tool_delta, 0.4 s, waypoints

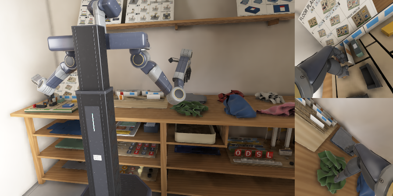R 253 253 1331, 0 100 0, 17 0 99, 96, tips 15 -12 123, 21 106 124, 4 106 125, -13 107 122, -28 104 102. L -878 412 1586, -4 100 6, -3 5 -100, 11, tips 15 -34 124, 24 -59 126, 6 -60 125, -10 -41 64, -21 -38 58. Base. Camera 477, -1 26 97, 100 3 0

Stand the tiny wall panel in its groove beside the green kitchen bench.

R500500500500500500500 L500499489500500500501t500501500i500499500m500499500r500501502l500500501 B500500500
